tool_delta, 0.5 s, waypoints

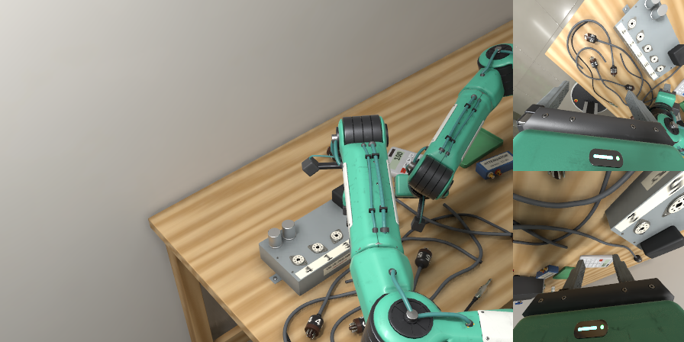R 250 1162 1212, -3 79 62, -100 -7 4, 54. L 102 968 937, 0 100 0, 30 0 95, 110. Camera 1262, -7 66 75, 100 10 0

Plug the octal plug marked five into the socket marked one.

R642496439532502529500 L500499500500500500500
